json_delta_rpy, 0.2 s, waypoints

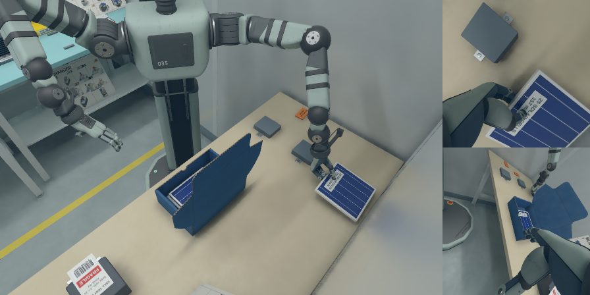R 337 -272 1000, -4 -14 -99, 35 93 -14, 81, tips 13 -31 89, 18 110 89, 3 111 91, -11 111 88. L 520 502 849, 69 51 -52, 42 31 85, 7, tips 14 -33 102, 19 -53 104, 5 -53 103, -8 -34 50. Base. Camera 1018 -18 1710, -63 14 -76, 20 98 2

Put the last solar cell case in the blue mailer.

{"right": {"position": {"x": -0.7, "y": -0.4, "z": 0.0}, "rotation": {"roll": 0.1, "pitch": 0.0, "yaw": 0.0}, "grip": 0.99, "thumb": {"thumb_x": -0.3, "thumb_y": 0.5, "thumb_z": 0.8}, "index": {"index_x": -0.1, "index_y": 0.0, "index_z": -0.1}, "middle": {"middle_x": 0.1, "middle_y": -0.9, "middle_z": 0.6}, "ring": {"ring_x": 0.1, "ring_y": -0.2, "ring_z": 0.2}}, "left": {"position": {"x": 0.0, "y": -0.7, "z": 11.2}, "rotation": {"roll": 0.1, "pitch": -0.1, "yaw": 0.0}, "grip": 0.00, "thumb": {"thumb_x": 1.9, "thumb_y": -14.1, "thumb_z": -5.3}, "index": {"index_x": -1.1, "index_y": 8.4, "index_z": -2.0}, "middle": {"middle_x": -0.3, "middle_y": 9.7, "middle_z": -2.8}, "ring": {"ring_x": 0.0, "ring_y": -1.5, "ring_z": -2.2}}, "base": {"forward": 0.0, "left": 0.5, "turn_left": -0.1}}
